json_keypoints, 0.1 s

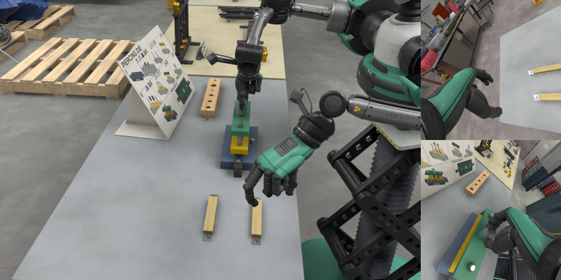R 452 -116 169, 1 2 -100, -26 -97 -2, 24, tips 15 27 124, 24 66 125, 6 66 124, -10 42 56, -22 42 51. L 500 397 214, 0 0 -100, -98 -20 0, 67, tips 15 -6 124, 24 -88 126, 7 -87 126, -10 -41 66, -21 -39 60. Base. Camera 733 1114 782, -13 -85 -51, -99 14 0
{"right": {"points": [450.9, -118.3, 288.9, 457.9, -94.3, 169.5, 446.6, -136.8, 168.4], "thumb": [14.6, 27.2, 124.2], "index": [24.0, 66.4, 125.3], "middle": [5.9, 66.0, 124.1], "ring": [-9.9, 42.4, 56.5], "little": [-22.1, 42.0, 51.3]}, "left": {"points": [499.9, 396.4, 334.1, 457.5, 388.0, 214.1, 542.3, 405.2, 214.2], "thumb": [15.2, -5.9, 124.4], "index": [23.7, -87.7, 125.7], "middle": [6.7, -87.2, 125.6], "ring": [-10.2, -40.8, 66.1], "little": [-21.2, -39.0, 59.6]}, "base": [0.0, 0.0, 0.000]}

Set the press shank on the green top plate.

{"right": {"points": [451.2, -118.5, 289.6, 462.2, -105.6, 169.9, 442.9, -127.5, 169.3], "thumb": [17.2, 51.1, 116.6], "index": [21.9, 53.9, 121.5], "middle": [5.5, 57.0, 120.7], "ring": [-10.0, 42.2, 56.6], "little": [-21.5, 41.3, 51.5]}, "left": {"points": [499.7, 395.3, 334.8, 457.4, 386.9, 214.8, 542.2, 404.1, 214.8], "thumb": [15.3, -5.3, 124.3], "index": [23.9, -87.3, 125.6], "middle": [6.8, -88.0, 125.4], "ring": [-10.3, -40.8, 65.7], "little": [-21.3, -39.2, 59.0]}, "base": [-0.1, -0.3, 0.000]}
